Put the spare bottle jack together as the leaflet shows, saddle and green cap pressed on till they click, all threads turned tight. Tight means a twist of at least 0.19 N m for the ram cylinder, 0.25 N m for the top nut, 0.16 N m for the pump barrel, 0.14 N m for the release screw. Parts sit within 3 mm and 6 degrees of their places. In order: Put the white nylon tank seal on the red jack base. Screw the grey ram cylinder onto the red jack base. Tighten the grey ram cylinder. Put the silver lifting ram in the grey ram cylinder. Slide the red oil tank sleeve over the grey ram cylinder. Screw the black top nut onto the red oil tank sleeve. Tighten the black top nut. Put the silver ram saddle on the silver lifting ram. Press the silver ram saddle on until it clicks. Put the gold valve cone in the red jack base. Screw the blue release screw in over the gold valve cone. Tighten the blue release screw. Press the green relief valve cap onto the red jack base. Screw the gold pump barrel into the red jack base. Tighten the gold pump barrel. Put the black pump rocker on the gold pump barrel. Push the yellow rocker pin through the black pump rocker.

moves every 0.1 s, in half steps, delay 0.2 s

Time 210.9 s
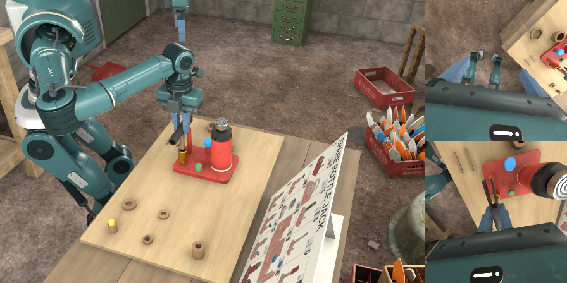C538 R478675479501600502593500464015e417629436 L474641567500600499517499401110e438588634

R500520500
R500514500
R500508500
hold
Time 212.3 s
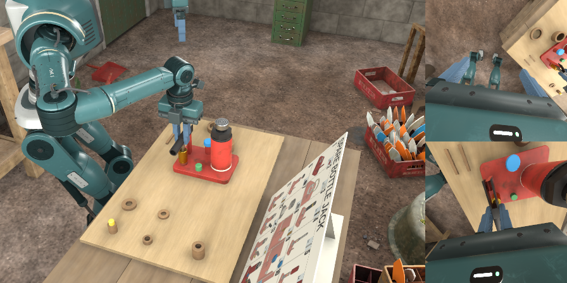C538 R478684479501600502593500464015e417630436 L474641567500600499517499401110e438588634

hold
R500502500500500500519
hold
hold
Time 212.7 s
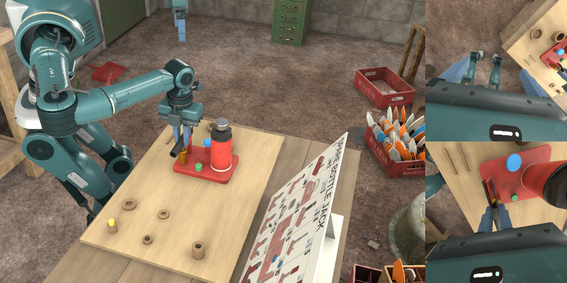C538 R478685479501600502593500464015e417630436 L474641567500600499517499401110e438588634

hold
hold
hold
R500488500
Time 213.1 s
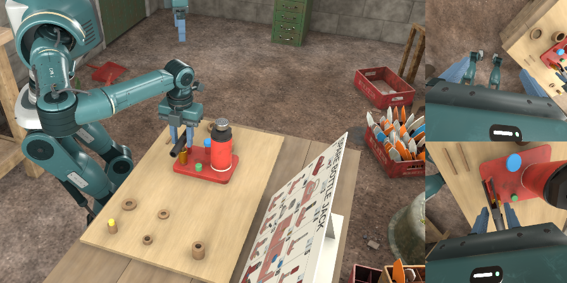C538 R478685479501600502593500464034e417630436 L474641567500600499517499401110e438588634

R500476500
R500458500
R500446500
R500452500
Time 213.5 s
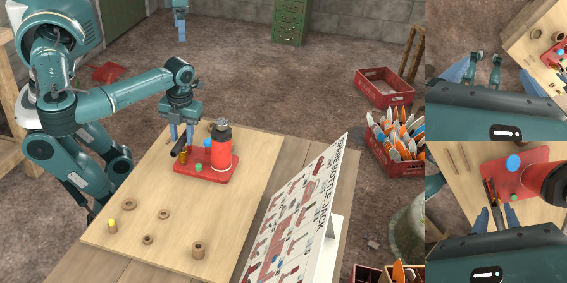C538 R478683479501600502593500464034e417630436 L474641567500600499517499401110e438588634

R500470500
R500486500
hold
hold
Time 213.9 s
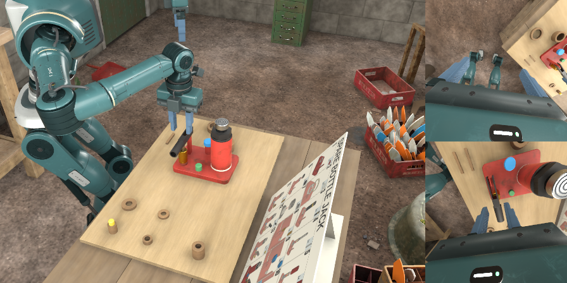C538 R478673479501600502593500464034e417629436 L474641567500600499517499401110e438588634

R500500500
B499500499
B490500492
B476499480
R494498498 B465499471
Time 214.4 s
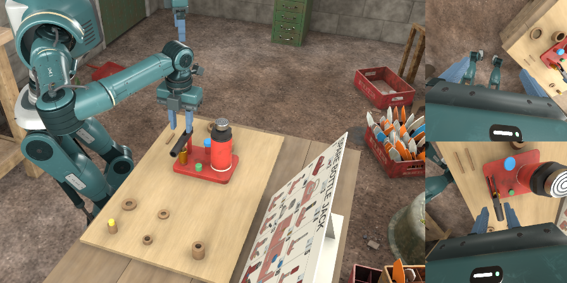C538 R478673479501600502593500464034e417629436 L474641567500600499516499401110e438588634

B464499471
B474500480
hold
hold
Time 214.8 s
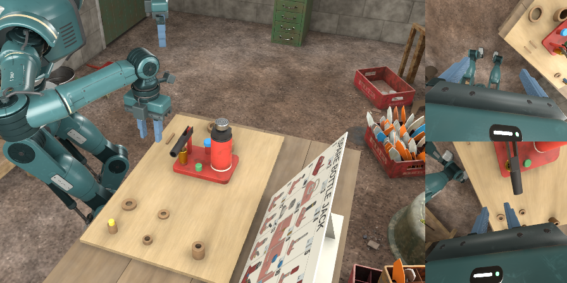C538 R456672468501600502590500457034e395629431 L459640556501600499509499400110e431588626

hold
hold
hold
hold
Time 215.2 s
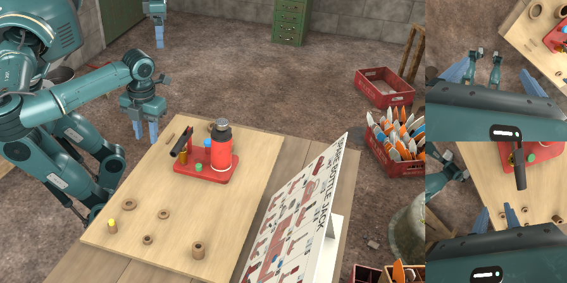C538 R456673468501600502590500456034e391629430 L459641556500600499508499400110e429588625

hold
R493506485492496503500
R485512466485490507500
R474522439470482510500
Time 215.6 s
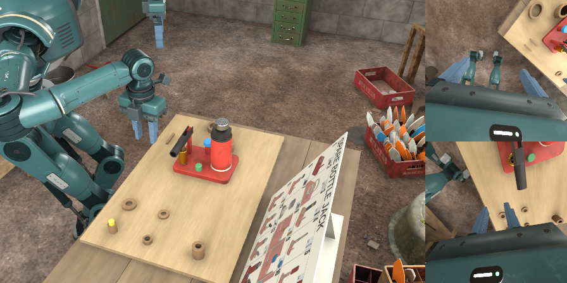C538 R455673468501600501590500457034e391629430 L459641556500600499508499400110e429588625

R467530413458474514500
R461534400452470514500
R461536393448470512500
R460534391446470512500
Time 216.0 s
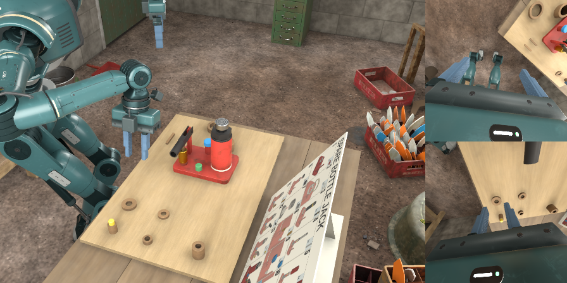C538 R449678453494597476596499471034e389629429 L459641556500600499508499400110e429588625

R463532396446470507500
R467534402447470503500
R471534412452472501500
R481530437464478499500
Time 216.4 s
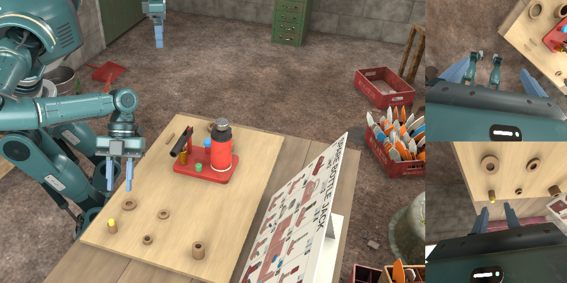C538 R441686429498579439600499494034e380626428 L459641556500600499508499400110e429588625

R490524464477486498500
R497512486490494498500
R499504497
hold
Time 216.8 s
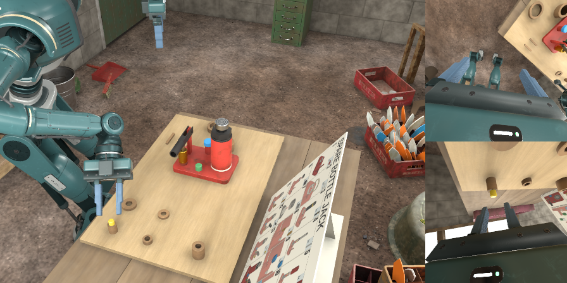C538 R437692418507563423600499509034e376623428 L459641556500600499508499400110e429588625

hold
R500500500
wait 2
R502506501
R502514501
R502524501
R500528500
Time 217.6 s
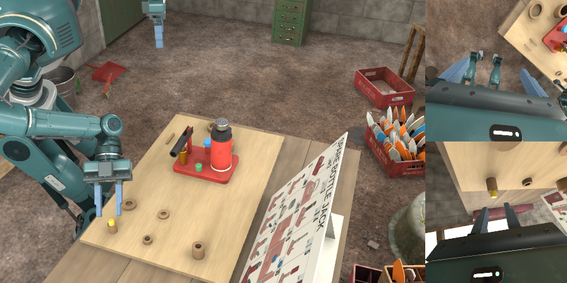C538 R437692417508563422600499509034e376623428 L459641556500600499508499400110e429588625

R500524500
R500516500
R500508500
hold
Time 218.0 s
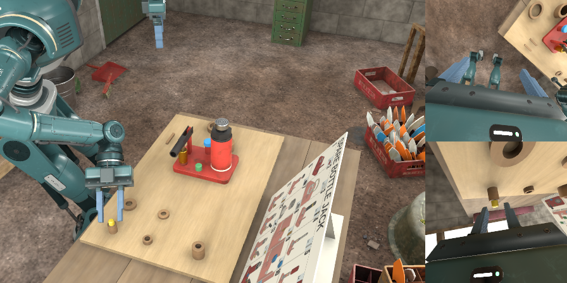C538 R437697417507563422600499509034e378625428 L459641556500600499508499400110e429588625

hold
R500500500497500501466
hold
R500500500500500500500
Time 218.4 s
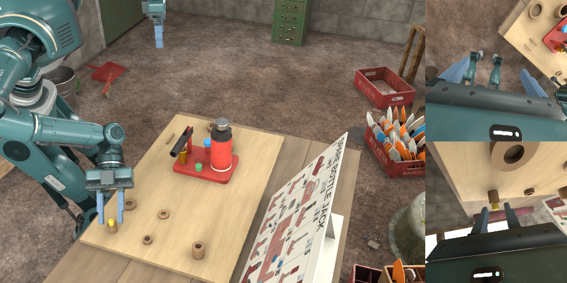C538 R437698417507563422600499509034e378625428 L459641556500600499508499400110e429588625

R500500500
hold
hold
hold
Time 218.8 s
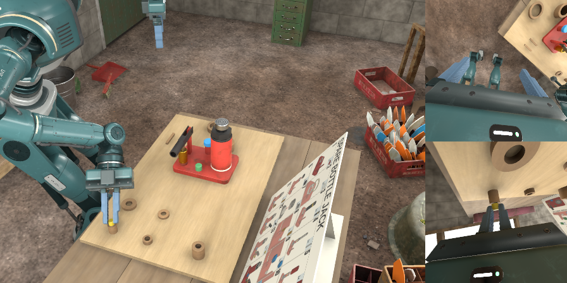C538 R437698417507562422600499509012e379626428 L459641556500600499508499400110e429588625

hold
R500490500
R500478500
R500462500
R501452503502494501500
R510454514512468502500
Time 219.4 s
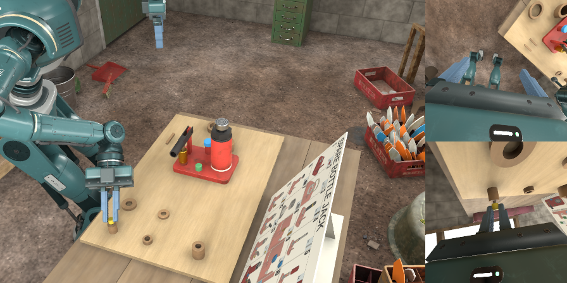C538 R437696418507562422600499509012e378625428 L459641556500600499508499400110e429588625

R520462527523438507500e418442507
R526468549529416513500
R531476565531404518500
R529482569528406521500
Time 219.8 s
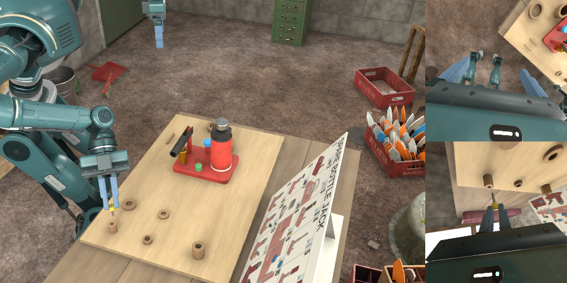C538 R440686421523569431595500532012e367616428 L459641556500600499508499400110e429588625

R523488564521416523500
R521490562517418524500
R520490561513418527500
R517490562508416531500
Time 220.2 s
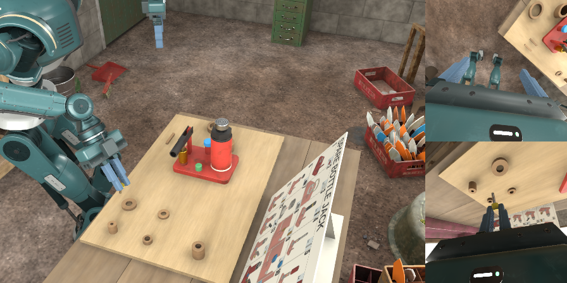C538 R446682435545584471554500584012e355605432 L459641556500600499508499400110e429588625

R517494568502408535500
R516494570497400537500
R514494570490396537500
R514494565483396534500
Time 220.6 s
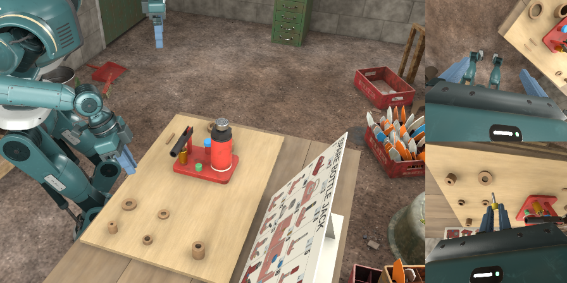C538 R450680448534594501494501600012e361607431 L459641556500600499508499400110e429588625

R517494562476396529500
R519494557471396525500
R522492553465398519500e613592535
R526492555462398511500e602558541
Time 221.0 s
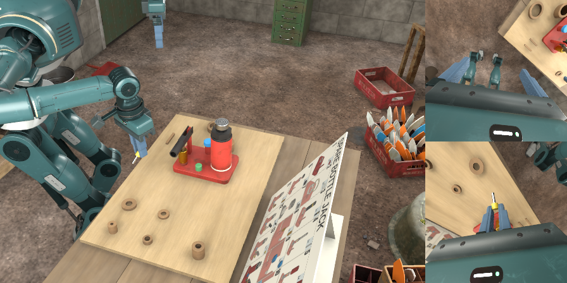C538 R452679461508599506432501574012e383626428 L459641556501600499508499400110e429588625

R530490556460398504500e585516537
R532490555460398498500e568486530
R534490556464398488500e545484522
R537494559468398483500e528494515
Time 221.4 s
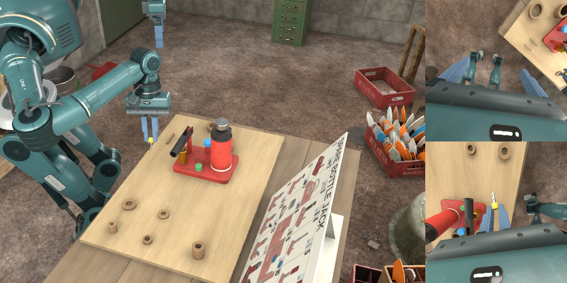C538 R458677475503598478400501495012e405639436 L459641556500600499508499400110e429588625

R539496562472400479500
R537496561478408474500
R526500550485428477500
R516504532492454486500
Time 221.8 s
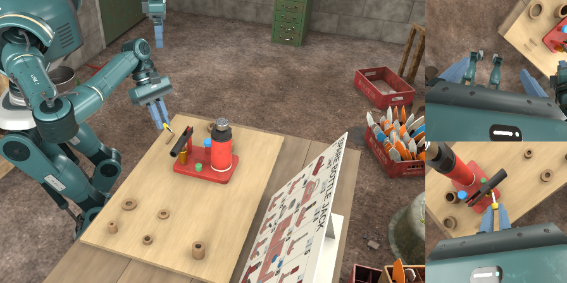C538 R466676488536588468432502427012e412637440 L459641556500600499508499400110e429588625

R508504514498476493500
R502502505
R500500500500500500500
hold
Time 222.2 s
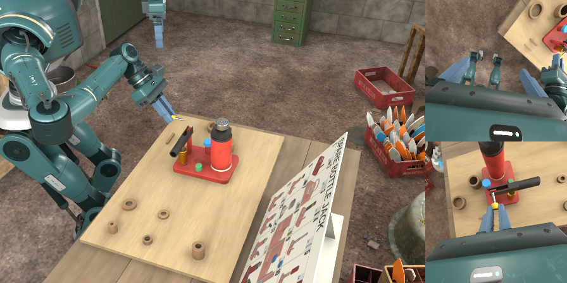C538 R470676495557580480465502406012e409637438 L459641556500600499508499400110e429588625

hold
R503510499
R505518498
R505524498
